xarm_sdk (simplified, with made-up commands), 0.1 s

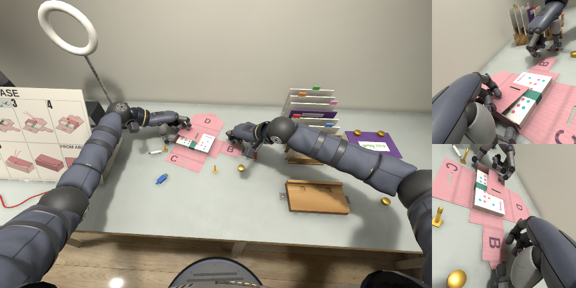R 536 -94 818, 5 5 -100, 74 67 7, 21, tips 16 22 106, 17 72 108, 6 44 74, -10 40 66, -21 39 59. L 598 115 820, -15 -44 -88, -52 80 -31, 36, tips 15 -12 112, 15 -82 113, 6 -44 74, -10 -40 66, -21 -39 59. Base. Camera 122 -3 1409, 59 -2 -81, -3 -100 0
right.set_servo_cartesian([536.3, -94.4, 818.1, 176.0, -0.1, 132.1])
right.set_gripper_position(188)
right.move_thumb(16.1, 21.7, 106.3)
right.move_index(16.6, 72.3, 107.8)
right.move_middle(6.1, 43.6, 74.3)
right.move_ring(-9.7, 40.3, 66.1)
right.move_little(-21.1, 39.3, 59.5)
left.set_servo_cartesian([598.1, 115.3, 819.8, -160.7, -20.7, -154.0])
left.set_gripper_position(322)
left.move_thumb(14.9, -11.5, 112.2)
left.move_index(14.8, -82.3, 113.2)
left.move_middle(6.0, -43.6, 74.1)
left.move_ring(-9.8, -40.1, 66.0)
left.move_little(-21.4, -38.9, 59.4)
base.move(0.0, 0.0, 0.0)

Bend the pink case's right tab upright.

right.set_servo_cartesian([537.2, -98.4, 813.0, 176.0, -0.1, 141.1])
right.set_gripper_position(189)
right.move_thumb(16.1, 21.4, 106.4)
right.move_index(16.2, 72.2, 107.9)
right.move_middle(6.1, 43.6, 74.4)
right.move_little(-20.6, 39.4, 59.6)
left.set_servo_cartesian([596.7, 116.5, 812.4, -161.6, -21.0, -153.5])
left.set_gripper_position(305)
left.move_thumb(14.9, -11.6, 112.2)
left.move_index(14.5, -77.5, 114.5)
left.move_middle(5.7, -43.8, 73.8)
left.move_ring(-9.8, -40.1, 65.7)
left.move_little(-21.5, -39.0, 59.5)
